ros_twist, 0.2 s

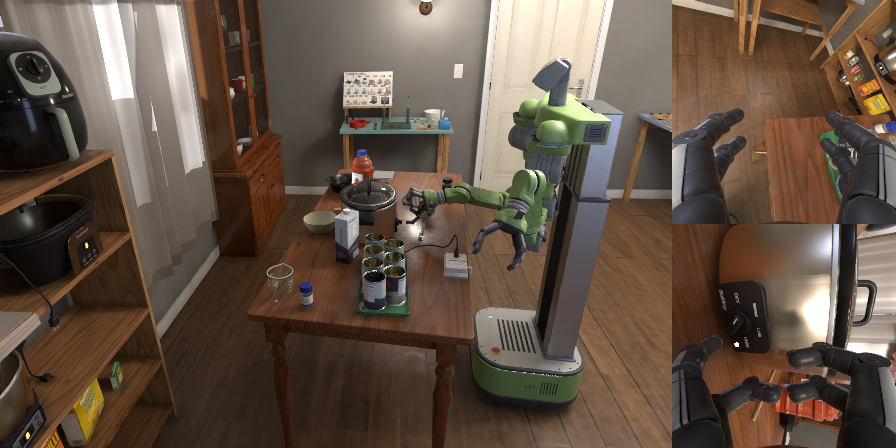R 582 -34 110, 97 7 -25, 25 -3 97, 69, tips 19 -74 141, 18 11 109, -18 11 108, -18 -11 108. L 281 626 239, 38 60 -70, 92 -17 35, 91, tips 18 54 146, 18 -53 147, -18 -54 147, -18 54 146. Base. Camera 481 1855 905, 19 -89 -42, -98 -20 -3

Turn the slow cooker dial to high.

right_twist: {linear: {x: 0.026, y: -0.027, z: -0.004}, angular: {x: 0.00, y: 0.00, z: 0.00}}
right_gripper: {position: 0.069}
right_thumb: {thumb_x: 0.000, thumb_y: 0.000, thumb_z: 0.000}
right_index: {index_x: 0.000, index_y: 0.000, index_z: 0.000}
right_middle: {middle_x: 0.000, middle_y: 0.000, middle_z: 0.000}
right_ring: {ring_x: 0.000, ring_y: 0.000, ring_z: 0.000}
left_twist: {linear: {x: 0.000, y: 0.000, z: 0.000}, angular: {x: 0.00, y: 0.00, z: 0.00}}
left_gripper: {position: 0.091}
left_thumb: {thumb_x: 0.000, thumb_y: 0.000, thumb_z: 0.000}
left_index: {index_x: 0.000, index_y: 0.000, index_z: 0.000}
left_middle: {middle_x: 0.000, middle_y: 0.000, middle_z: 0.000}
left_ring: {ring_x: 0.000, ring_y: 0.000, ring_z: 0.000}
cmd_vel: {linear: {x: 0.000, y: 0.000}, angular: {z: 0.00}}
